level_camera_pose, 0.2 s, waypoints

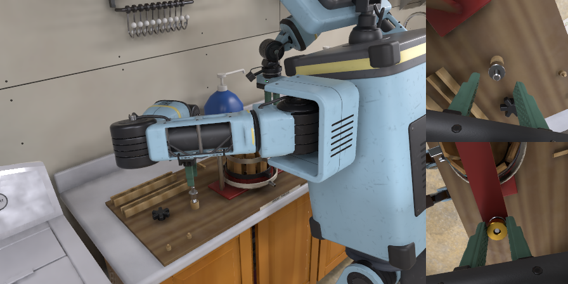R 181 430 1191, 0 100 -1, -59 1 80, 26. L -108 553 952, 0 100 1, -12 1 -99, 48. Base. Camera 679, -3 42 91, 100 8 0
R545607548500600499441501580026 L473638488500600501488501401048 B500500500

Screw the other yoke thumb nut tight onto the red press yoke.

R545607548501600500441500581023
